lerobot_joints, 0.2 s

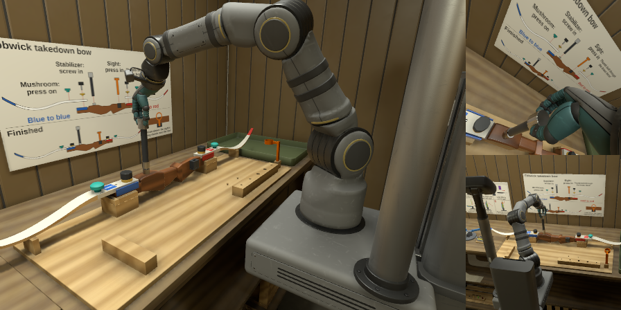R joints -50 27 -51 84 9 44 22, 583 71 249, 0 3 -100, 95 -31 -1, 22, tips 11 21 104, 19 54 106, 5 56 105. Torso joints 581. Base. Camera -30 577 388, 50 -82 -29, -85 -53 3
{"j1.pos": -49.9, "j2.pos": 27.0, "j3.pos": -51.5, "j4.pos": 84.2, "j5.pos": 9.3, "j6.pos": 44.2, "j7.pos": 22.2, "grip.pos": 27, "thumb_x.pos": 11.2, "thumb_y.pos": 20.6, "thumb_z.pos": 104.3, "index_x.pos": 19.2, "index_y.pos": 54.5, "index_z.pos": 105.6, "middle_x.pos": 4.7, "middle_y.pos": 55.6, "middle_z.pos": 105.4, "t1.pos": 581.5, "forward.pos": 0.0, "left.pos": 0.0, "turn_left.pos": 0.0}

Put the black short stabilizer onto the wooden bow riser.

{"j1.pos": -54.3, "j2.pos": 44.6, "j3.pos": -64.0, "j4.pos": 68.6, "j5.pos": 8.5, "j6.pos": 66.3, "j7.pos": 59.1, "grip.pos": 9, "thumb_x.pos": 15.5, "thumb_y.pos": 47.1, "thumb_z.pos": 94.5, "index_x.pos": 17.3, "index_y.pos": 38.7, "index_z.pos": 100.6, "middle_x.pos": 4.5, "middle_y.pos": 42.6, "middle_z.pos": 100.3, "t1.pos": 581.3, "forward.pos": -0.1, "left.pos": -0.1, "turn_left.pos": 0.0}
